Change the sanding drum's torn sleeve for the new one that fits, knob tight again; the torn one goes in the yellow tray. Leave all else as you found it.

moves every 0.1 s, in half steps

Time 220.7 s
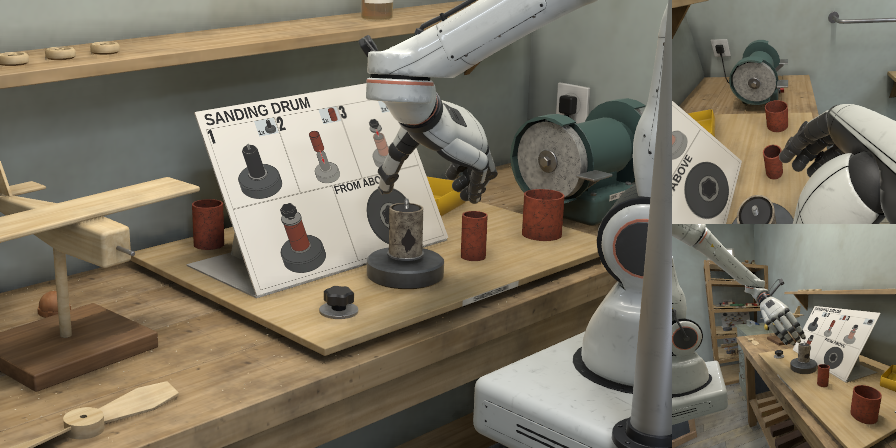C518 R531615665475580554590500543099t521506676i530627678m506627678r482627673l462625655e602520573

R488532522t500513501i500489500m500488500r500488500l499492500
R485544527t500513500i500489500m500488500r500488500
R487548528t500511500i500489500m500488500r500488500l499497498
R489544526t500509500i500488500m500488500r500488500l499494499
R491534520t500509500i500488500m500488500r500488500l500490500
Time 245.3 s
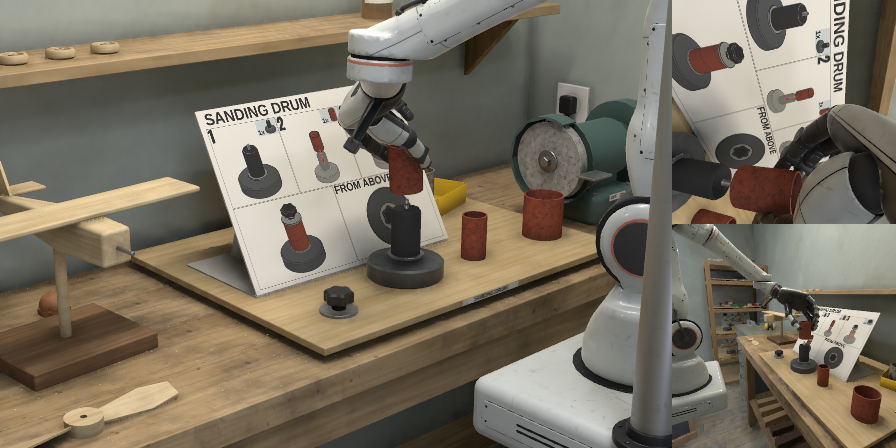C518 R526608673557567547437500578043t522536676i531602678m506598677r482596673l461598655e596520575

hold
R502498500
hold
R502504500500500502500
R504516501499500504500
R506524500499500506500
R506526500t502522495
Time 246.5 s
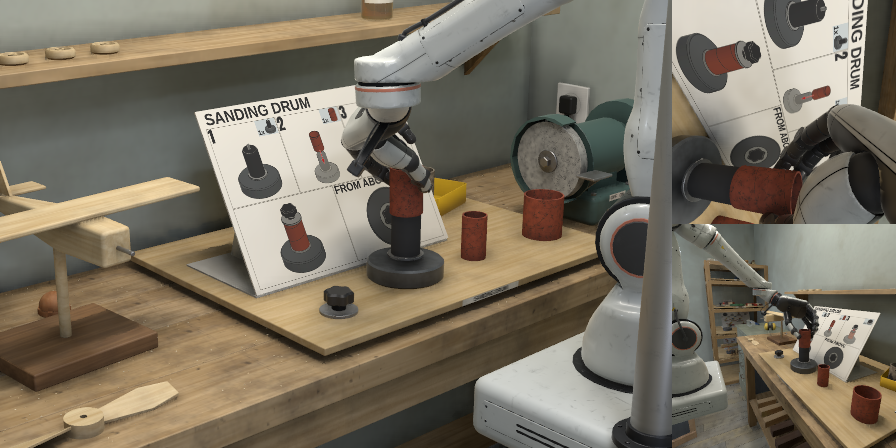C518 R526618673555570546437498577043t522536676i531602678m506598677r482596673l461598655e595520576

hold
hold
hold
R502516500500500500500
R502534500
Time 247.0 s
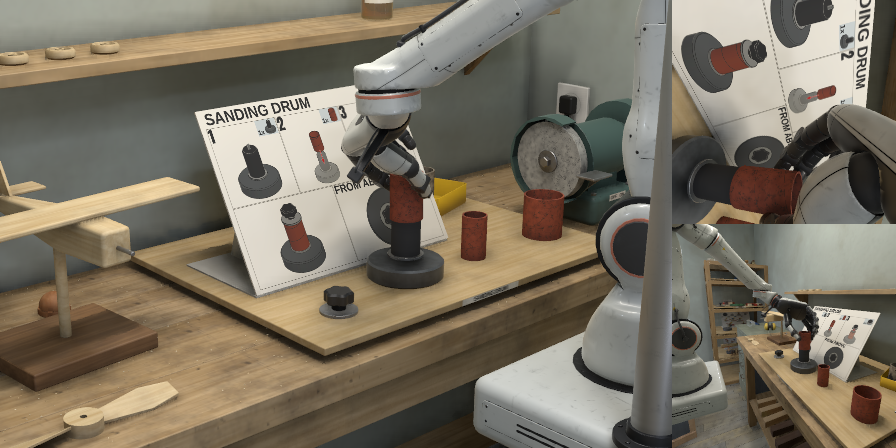C518 R526621673555570546437498578043t521536676i531602678m506598677r482596673l461598655e593520577

R502546500
R502546500
R502542500
R502534500
R502526500
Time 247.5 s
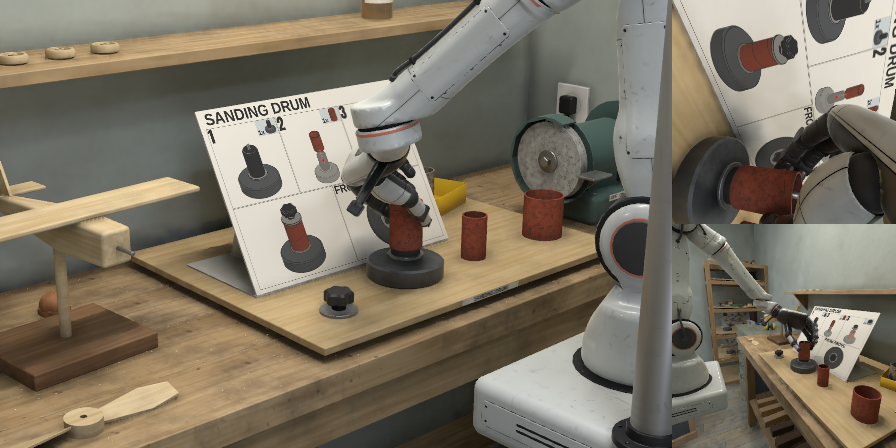C518 R526632673555570546437498578043t521535676i531602678m506598677r482596673l461598655e587520581

R502520500
R502510500
hold
R502500500
hold
Rt502517496i499486497m500496499
Rt501506499i500495499m500499500
R502498500t500499500i500501500m500501500r500501500l500501500
Rt500499500i500501500m500501500r500502500l500502500
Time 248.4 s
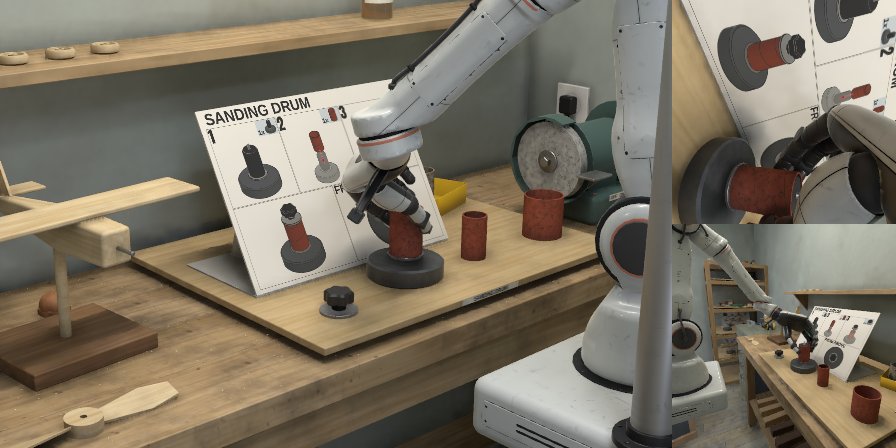C518 R526634673555570546437498577046t521533677i531603678m506599678r482596673l461599655e585521581

Rt500499500i500502500m500502500r500503500l500503500
Rt500499500i500502500m500502500r500503500l500503500
Rt500494500i500505500m500506500r500507500l500507500
Rt500486500i500510500m500511500r500514500l500514500
R499494498t500484500i499514500m500515500r500515500l501514500
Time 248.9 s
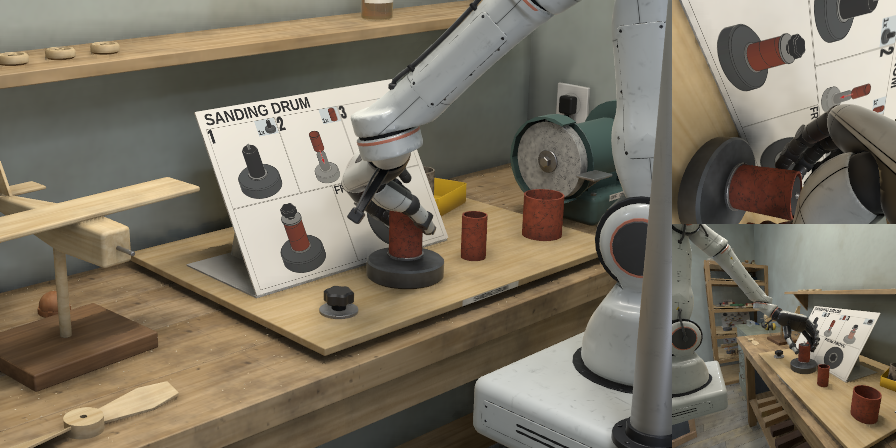C518 R526634673555570546437498577066t521523677i531612678m505608678r482609673l461611656e585521581

R492478492t500483500i499516500m500517500r500516500l500519499
R483460485t500486500i499515500m500516500r500516500l500513499
R477442478i500508500r500512500
R471434470497504503500i500502500
R462442455494516515500l500502500
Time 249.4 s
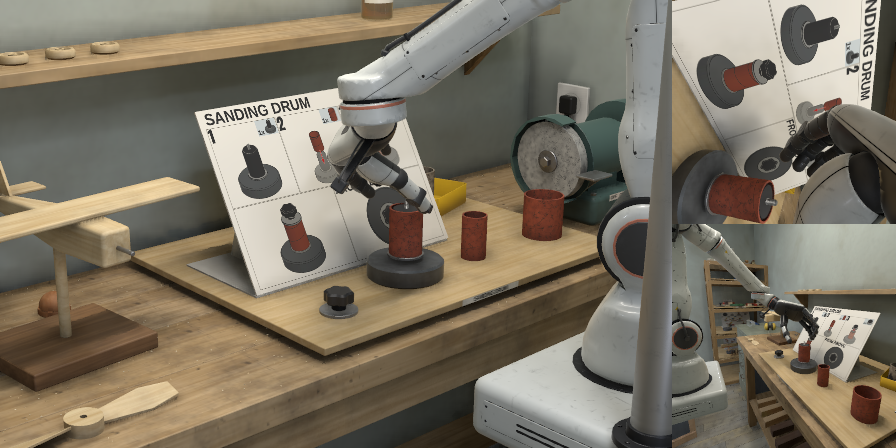C518 R519621667554572544439497579099t521506677i530628678m505627678r482628673l461627655e590520578

R454458445491528527500
R452478436487536536500l500502500
R453492432485542544500l500502500
R456498431484544546500
R456502431482544545500
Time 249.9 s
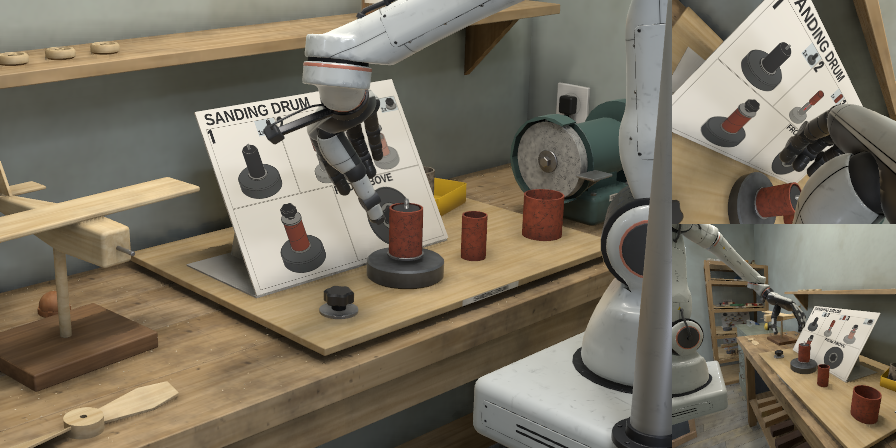C518 R505617648533593519473490596100t521506677i530628678m505627678r482628673l461630654e589520578

R460514436483544543500
R467530442483544543500
R479554462486536538500
R491566479489528528500
R500558492493518519500
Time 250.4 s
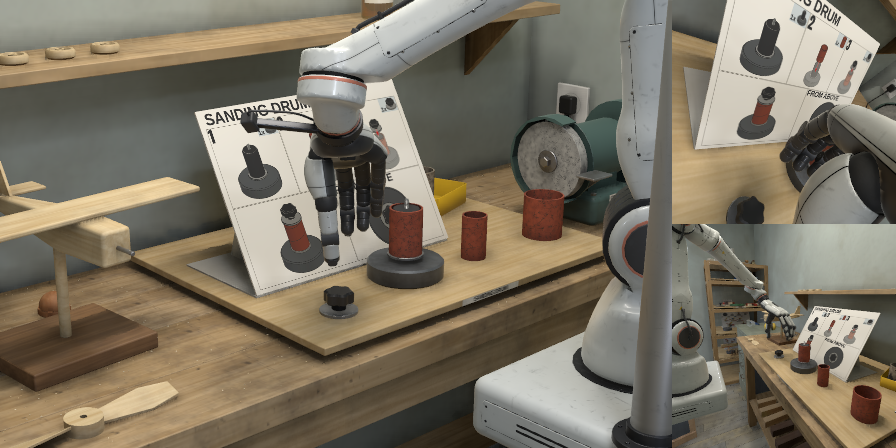C518 R497630635503600501508499600100t521506677i530627678m505627678r482628673l461630653e587520578

R504538501495510511500
R506518501
hold
hold
R502516500t500504500i500497500m500496500r500496500l500491502
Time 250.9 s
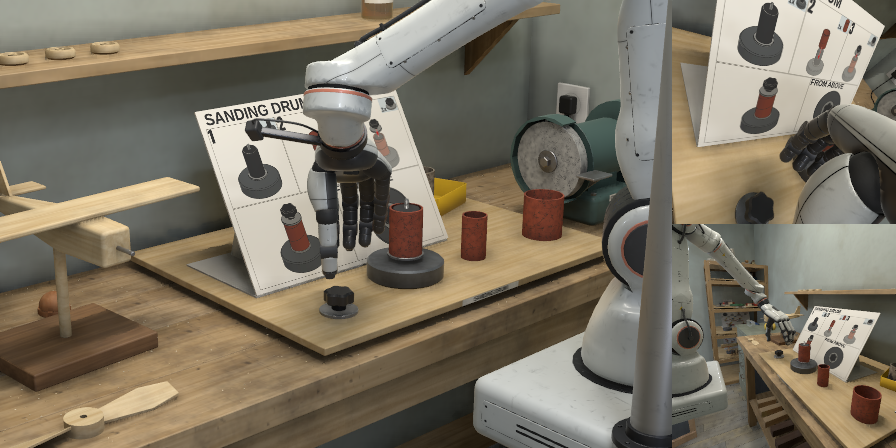C518 R497634635500600500511500599099t521506677i530627678m505627678r482628673l461630654e586520578

R503536503t500509500i500491500m500490500r500491500l500486502
R505548503t500512500i500489500m500488500r500488500l500485501
R506548501t500511500i500489500m500488500r500488500l500489500
R504542501t500510500i500489500m500488500r500488500l500490500
R504534501502500500500t500509500i500488500m500488500r500488500l500489500
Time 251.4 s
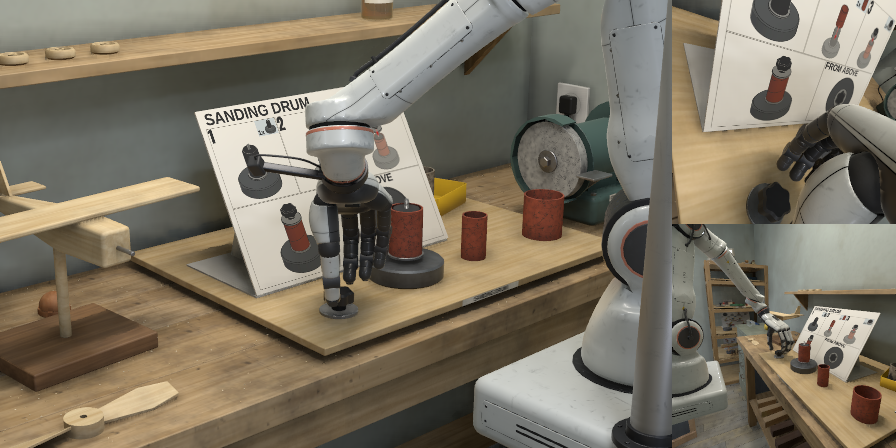C518 R497647636500600499511500599066t521522677i530610678m506608678r482609673l461608655e580521580

R502522500t500509500i500488500m500488500r500488500l500489500
R502512500t500510500i500487500m500488500r500487500l500489500
R502504500t500510500i500487500m500488500r500487500l500495500
Rt500511500i500489500m500495500r500494500l500495500
Rt500511500r500495500l500496500
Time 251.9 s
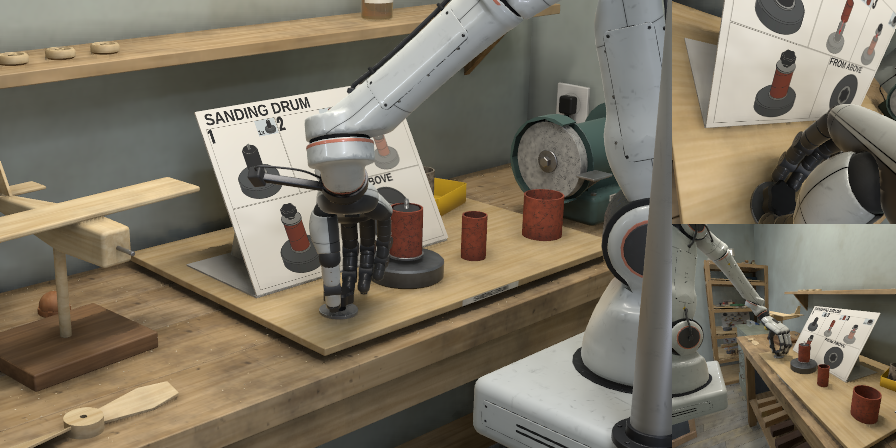C518 R497649636500600500511500599036t521535677i530593679m505593678r482592673l461595655e577522581

Rt500504499i500498499m500499500r500496500l500495500
R504496501t501512496i500493497m500495498
R504478501500496500500t502515495i500490497m500493498
R502452500500490500500t502516496
R501428502500480502500t502518496i499489497m501493498
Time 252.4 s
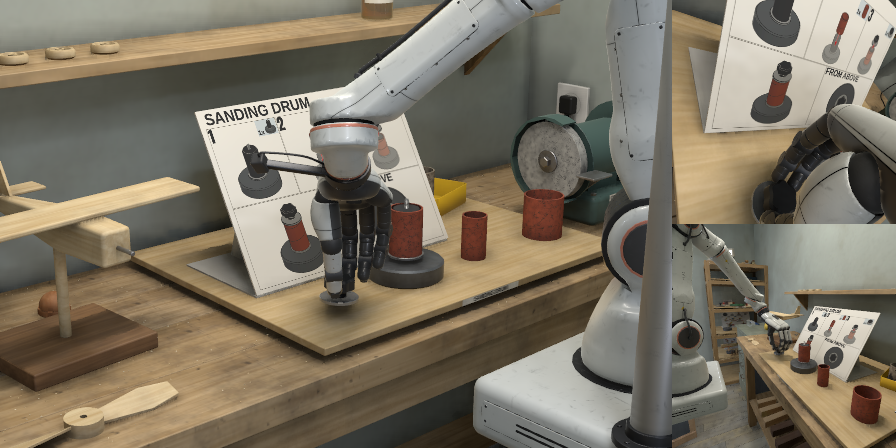C518 R497642636500600500505500600034t522537676i530592678m505593678r482588673l461591655e582521580

R505414505500468502500t501516496i499490497
R512416511500454500500t501519495i499489497m501493497
R513424514498442500500t502523494i499487496m500492497
R514436516498442501500
R514450516500448502500t502525493i499484496m501489497r500497500l500497500
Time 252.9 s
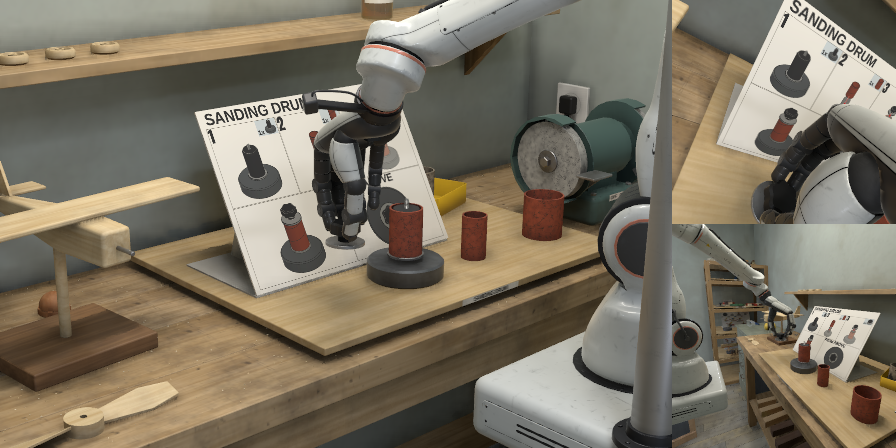C518 R500623639501600499459501591033t522538676i530592678m505593678r482588673l461591655e604520572

R514460518500452502500
R514468518500458502500
R514474518501462502500
R514480516501466502500
R514484516500468502500t502524494i499486496
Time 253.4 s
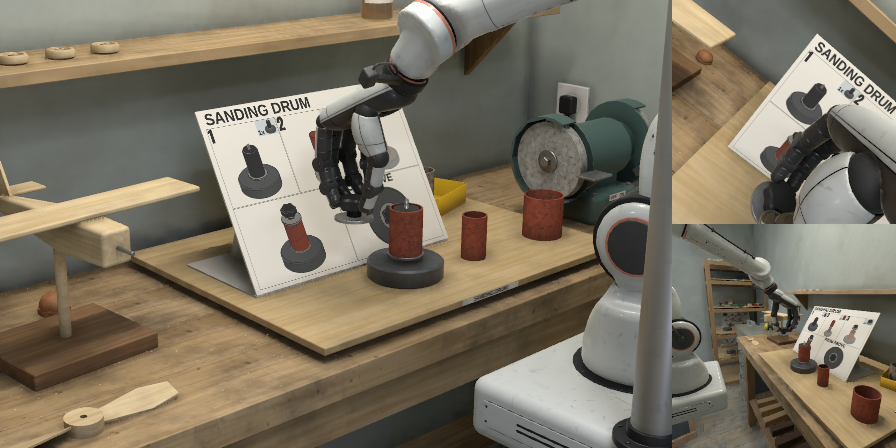C518 R504616643500600500428500569033t522537676i530591678m506593679r482585673l461588655e610522565

R514486518500468500500
R514488518500470500500t502523494m500490496
R516492518500470502500t501522494i498487496
R517494521500466502500t501521494
R519494523500464500500t501521495
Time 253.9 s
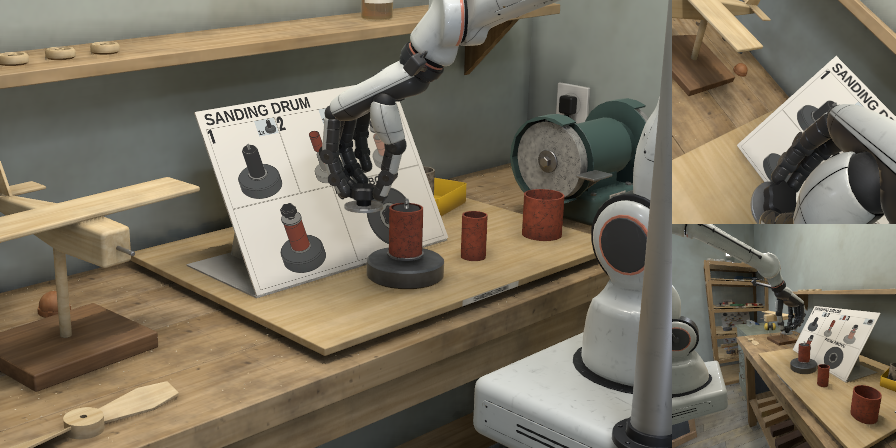C518 R508613648500600501411500546033t522537676i530591678m505592678r482585673l461588655e606522563

R520494526498460500500m501491497
R522494528498456501500
R525492531500452502500
R528494534500446500500
R531498539500438500500
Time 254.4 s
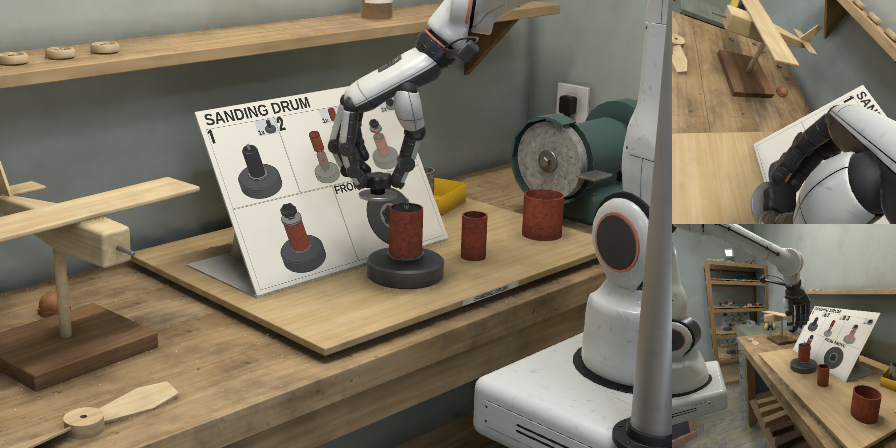C518 R515612657499600501400499497033t521537676i530591678m505592678r482585673l461588655e597520573

R535500542499432498500
R538504545499428498500t501520495i500488497
R540506547499424498500
R540508547499424498500
R537510542497428495500
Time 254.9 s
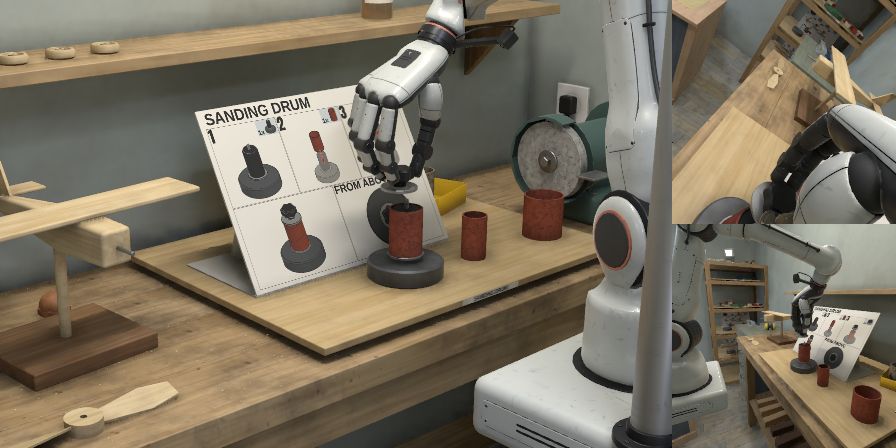C518 R525613669497600501426499433033t521537676i531591678m505592678r482585673l461588655e586523599

R528514530497442495500
R514516516497458495500t501519495
R505512503500474494500
hold
R503500497
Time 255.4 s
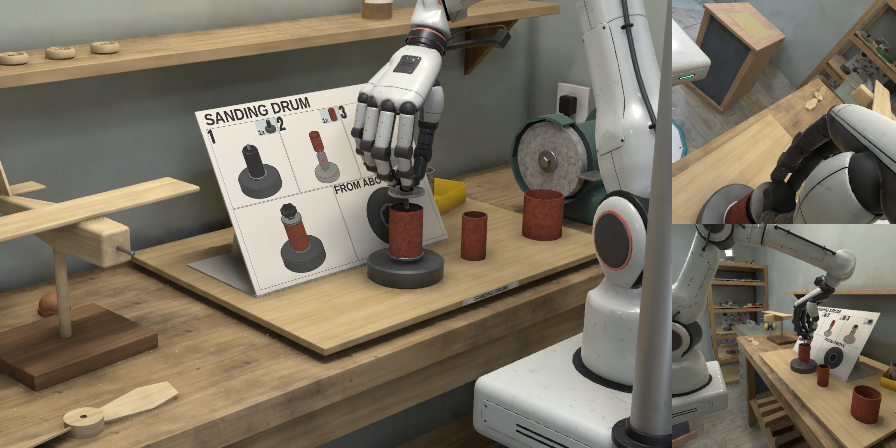C518 R528615673499600500447500415033t521537676i531591678m505592678r482585673l461588655e580528611

hold
hold
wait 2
R501498496
hold
hold
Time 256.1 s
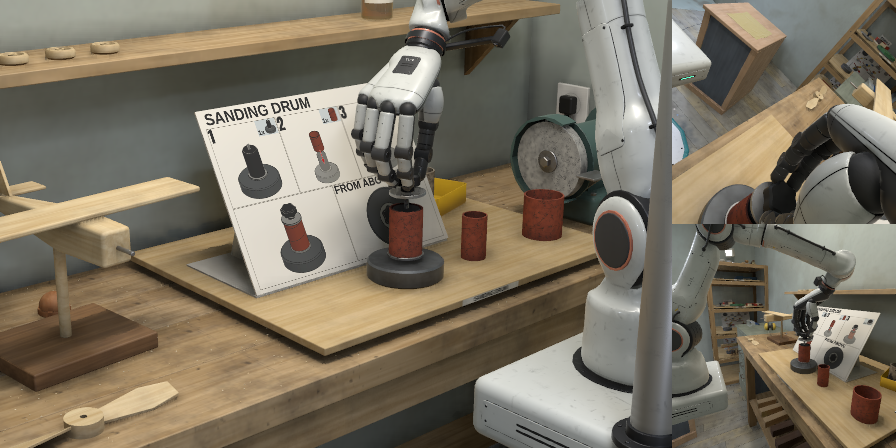C518 R528616672500600500447500415033t521537676i531591678m505592678r482585673l461588655e580528611

R503508497
R501516496
R500518498
R500516498
R502510499
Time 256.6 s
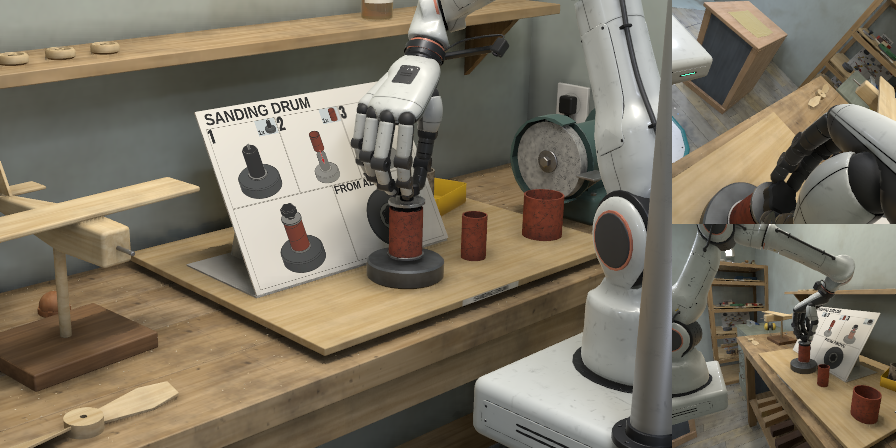C518 R528620672500600500447500415033t521537676i531591678m505592678r482585673l461588655e580529612

hold
hold
R500500498500522500500t503525494i498486496m501489496
R500500498500548500500t503526493i498486495
R499500498500572500500
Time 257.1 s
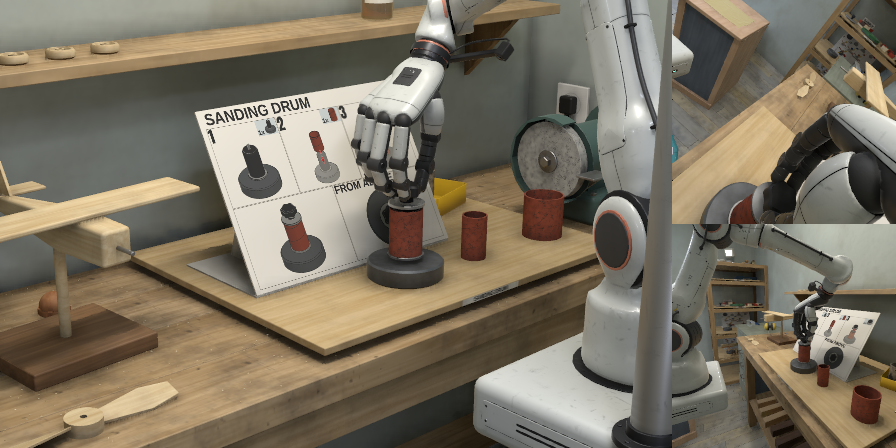C518 R527620672500600499433500426033t522537676i530591678m506592678r482585673l461588655e582527608

R499498498502590500500
R499498498502596500500
R498498500502596500500
R498498500502588500500
R498498500504580501500
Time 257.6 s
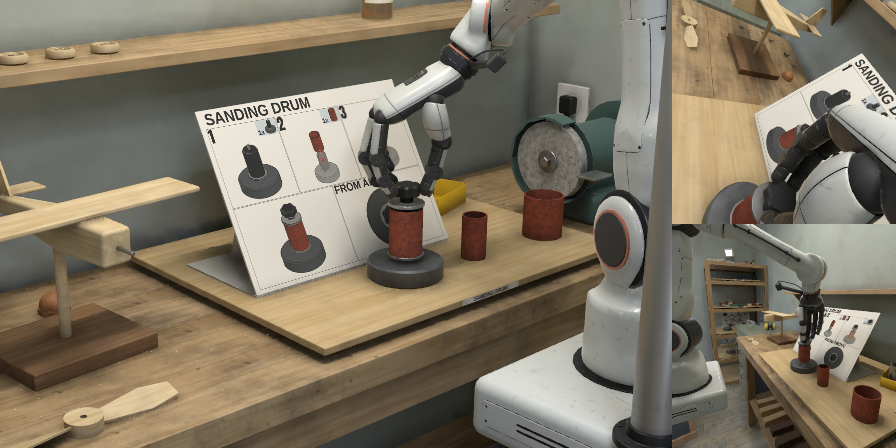C518 R526620672501600498400501496033t522537676i530591678m506592678r482585673l461588655e591521586

R500498500504572501500
R500498500504564501500
R500500500502556499500
R500500500502550499500
R500500500502544500500
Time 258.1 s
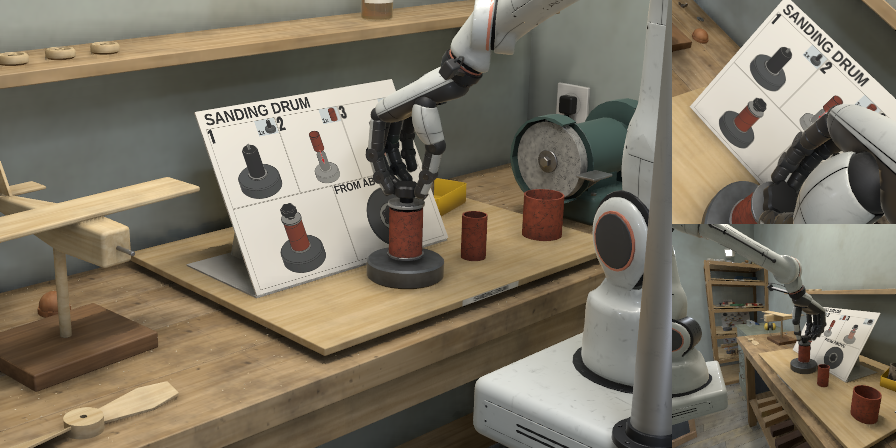C518 R526620672500600499417501555033t522537677i530591678m506592678r482585673l461588655e598520571

R502500500502542499500
R502500500500538498500t501526493
R502500500500536498500
R502500500500536498500
R502500500500534498500
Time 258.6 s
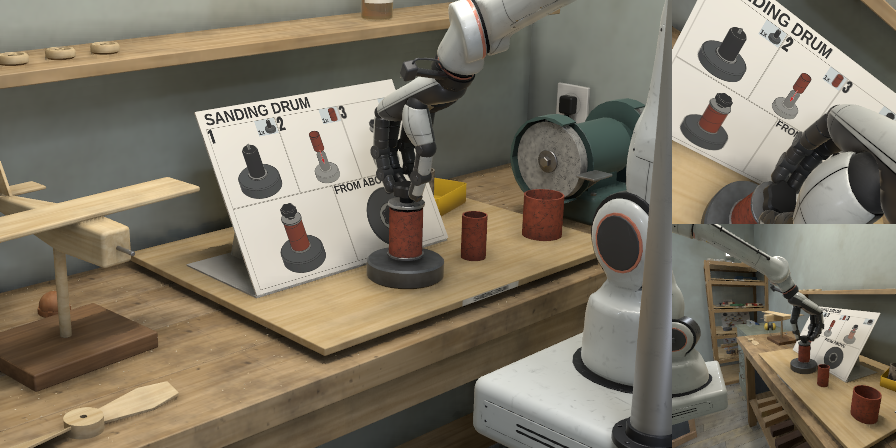C518 R525620673500600500446500584033t523537677i530591678m506592678r482585673l461588655e601521567

R501500502500536498500
R503502503500538498500
R503502503500544498500
R503502503499550498500
R503502503499558498500
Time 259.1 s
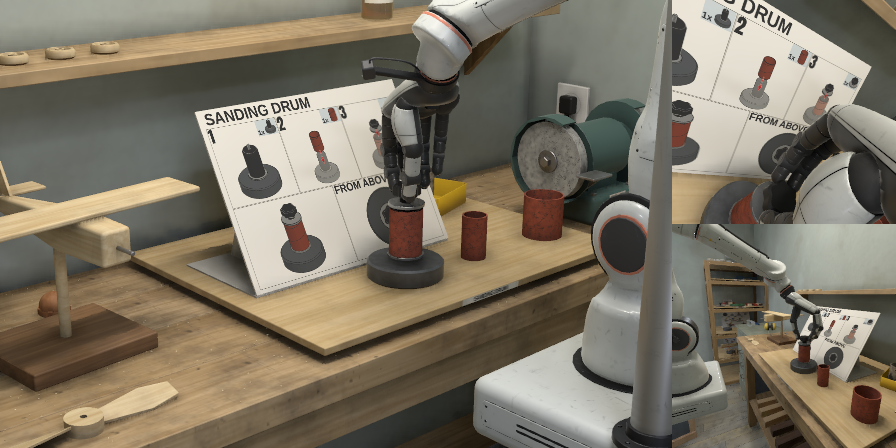C518 R525619673500600500483500599033t523537677i530591678m506592678r482585673l461588655e601520569

R505502503500570498500t499526493
R505502503500578498500
R507502504499588498500
R507502504497596497500
R507502504497602497500
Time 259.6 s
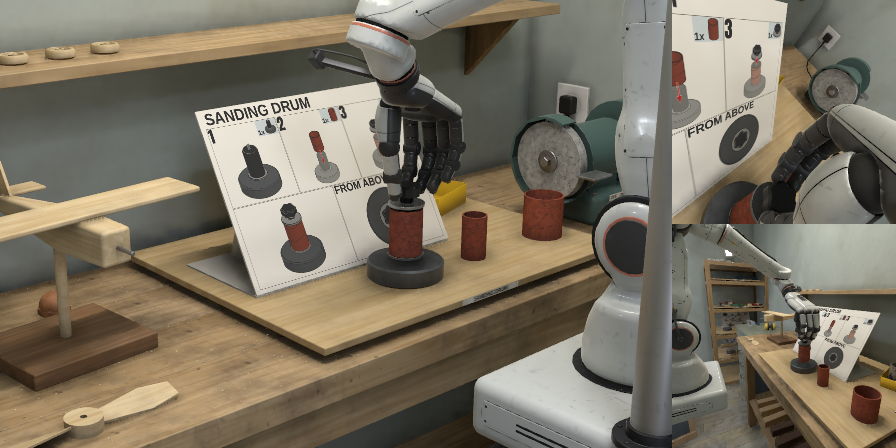C518 R525619674499600501558500582033t522536677i530590678m506591678r482585673l461588655e587521583

R508502502497602497500
R508502502497600497500
R508502500497600497500
R509502498496600499500
R509502498496602499500
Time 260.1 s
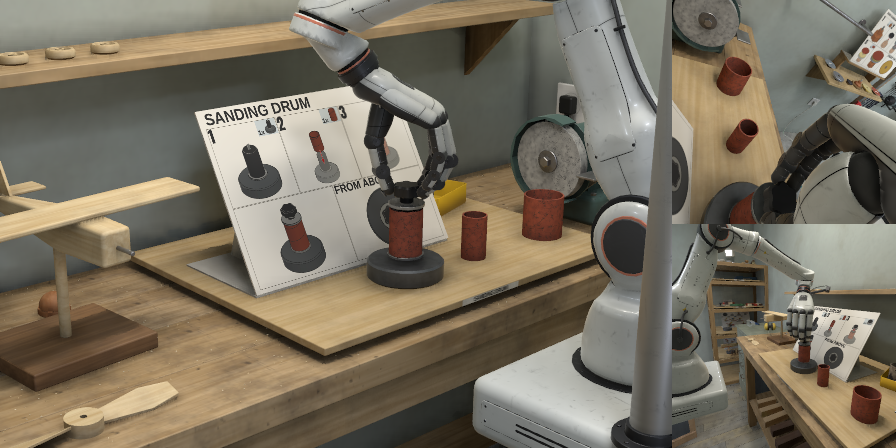C518 R527620675500600501600500508033t521536677i530590678m506592678r482585673l461588655e567528602

R507502498496602501500
R507504496498602501500
R505502495498600501500
R503502495496596501500t504527493i499488497
R503502497496580501500
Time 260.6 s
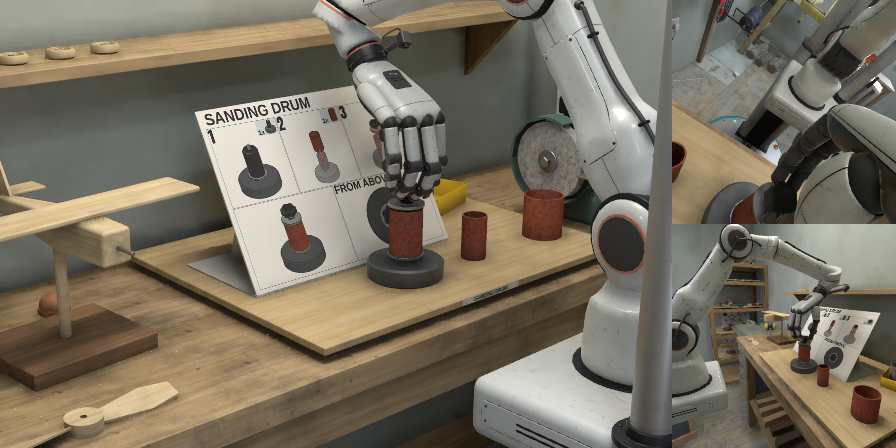C518 R528620674501600501563500422033t519537677i530590678m506592678r482585673l461588655e565536617

R503502497497558503500
R503502497499532504500
Rt504525493
hold
R500502498500500502500
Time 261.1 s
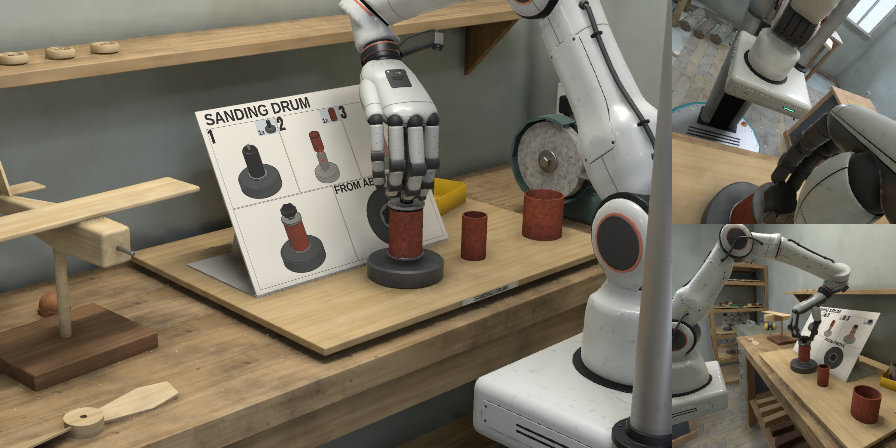C518 R528620673501600500530500405033t520537677i530590678m506592678r482585673l461588655e568536618

hold
hold
R502502500t503519495i499491497m500492497
R501500502t501506499i500497499m500497499
Rt500499500i500501500m500501500r500501500l500501500
R501500504500496502500t500498500i500501500r500502500l500502500
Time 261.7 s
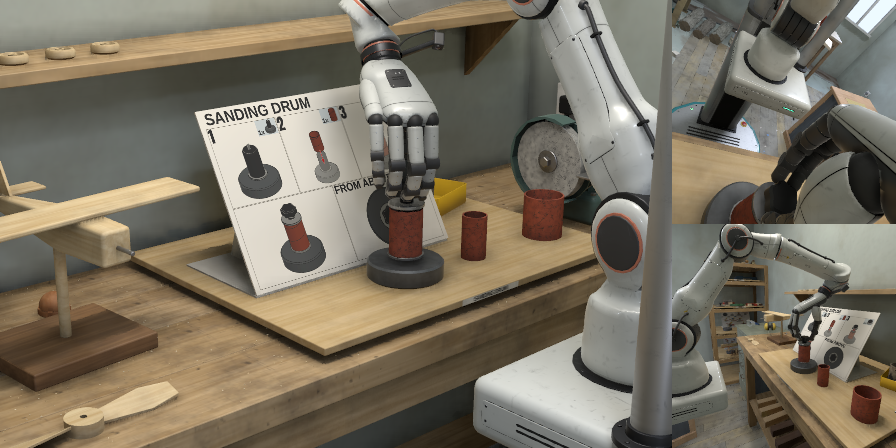C518 R528620673501600500530500405035t520536677i530592678m505594678r482586673l461588655e567536619

R501500504500476502500t500498500i500501500m501501500r500503500l500503500
R499500504500452502500t500497500i500501500m501501500r500503500l500503500
R498498501500426502500t500495500i500506500m500504499r500507500l500507500
R496498501500406502500t501493500i500512499m500508499r500515500l501513500
R494498499500398502500t501496500i500509500m500508499r500512500l500513500
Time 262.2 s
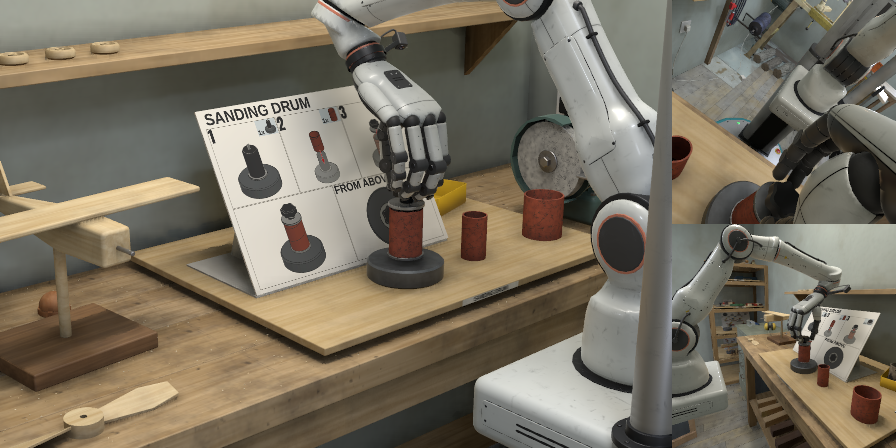C518 R528620675500600500574500433048t520531676i530599678m506600678r482595673l461598655e563535615

R494498499502398500500t501499500i500504500m500504500r500509500l500509500
R496498499502398500500
R497498497500398500500m500498500
R497498495500398500500m500499500
R495496495500400500500
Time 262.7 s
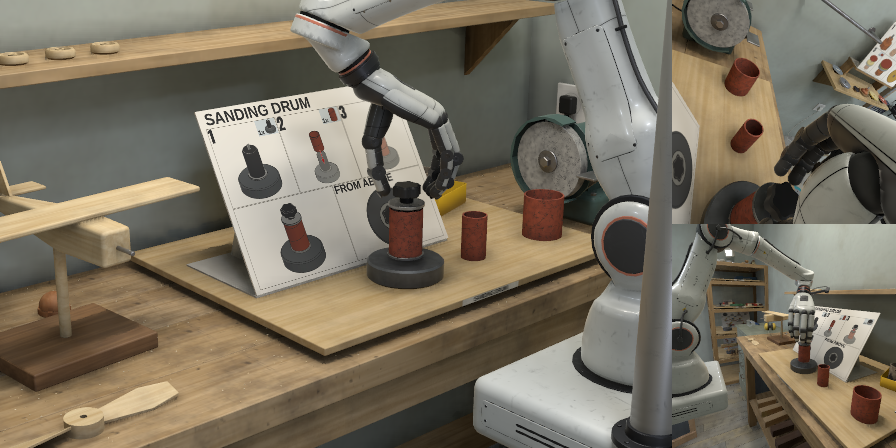C518 R526620675500600500597500523052t521529676i530603678m506603678r482604673l461607655e570526598

R496496493500398502500
R498496491500398502500
R500496492501400502500
R500498492501400502500
R502498492501406504500
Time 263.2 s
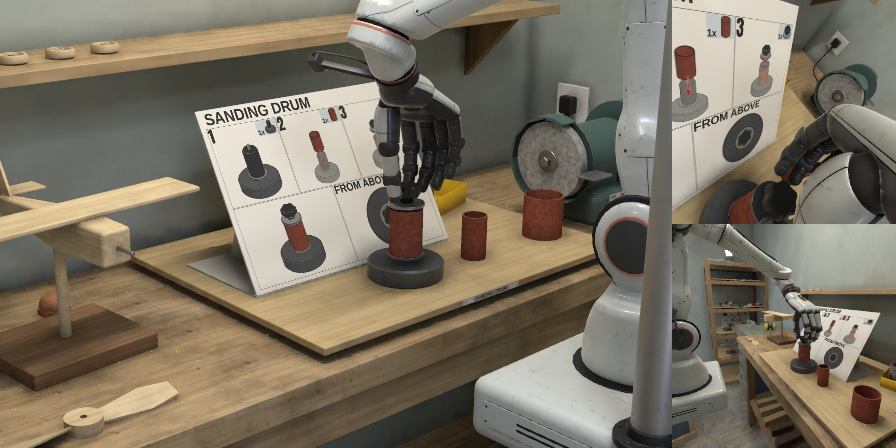C518 R525620674501600499536500593052t521529676i530603678m506603678r482604673l461607655e591520579

R502496492501410504500
R503496495501424504500
R503496495501438504500
R503496497501448504500
R502496499501456502500
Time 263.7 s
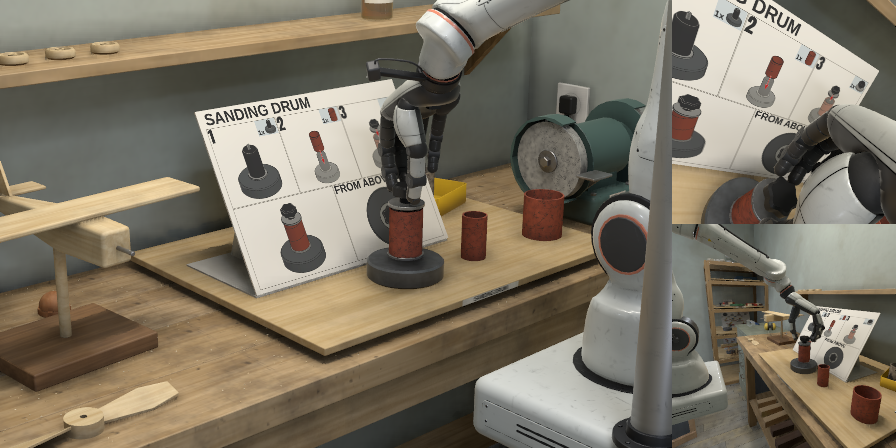C518 R525620672501600499473501596052t521529676i530603678m506603678r482604673l461607655e602521568

R502498499501460502500
R502498500501464504500
R502496500499466504500
R502496500500464502500
R502498500500464502500
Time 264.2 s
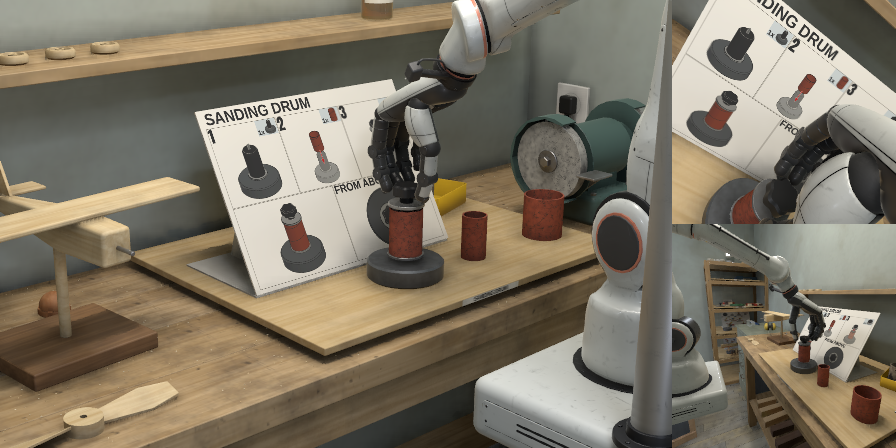C518 R526620672501600500437501578052t521529676i530603678m506603678r482604673l461607655e601521567

R502498500499462504500
R502498500499460504500
R502496500501456502500
R502496500501452502500
R502498500499448504500
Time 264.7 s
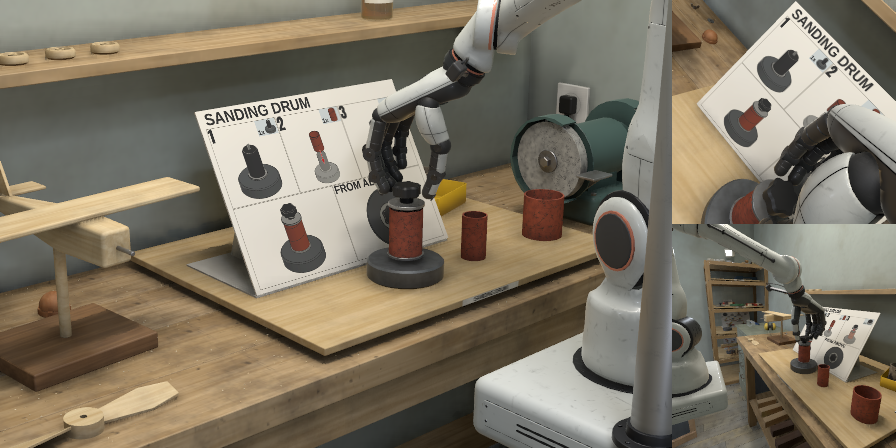C518 R526620672501600501414500551052t521529676i530603678m506603678r482604673l461607655e597520572

R501498502498440501500
R503498503498432501500
R503498503500424502500
R505500503500416502500
R503500503498408501500
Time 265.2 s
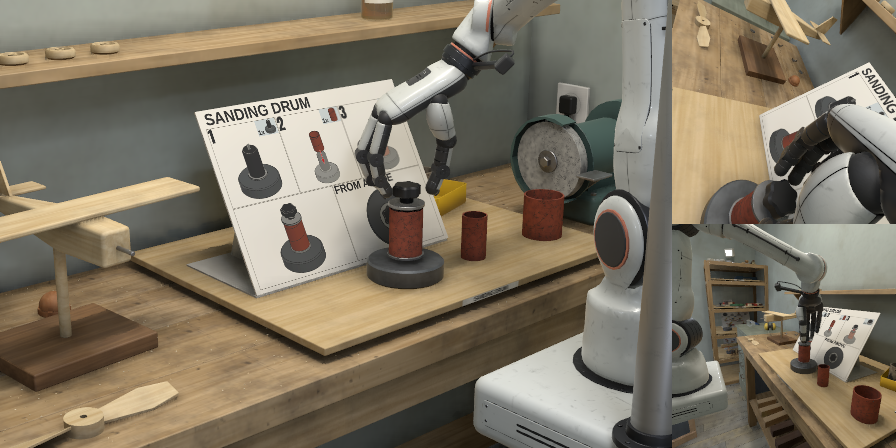C518 R527620672500600502402501480052t521529676i530603678m506603678r482604673l461607655e590521590

R503500505496402501500
R503500505496406499500
R501500504496422499500
R499500504496446499500
R500500502498472500500
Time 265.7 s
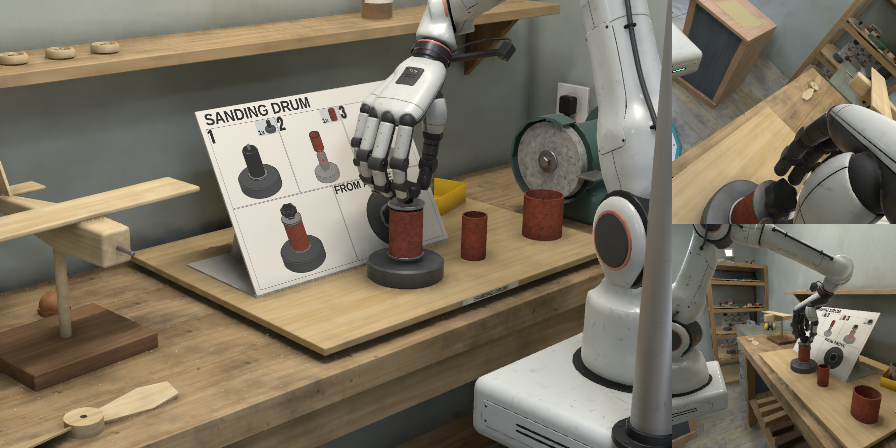C518 R528620673499600501444500417052t521529676i530603678m506603678r482604673l461607655e581528611

hold
hold
R500498498498500500500
hold
hold
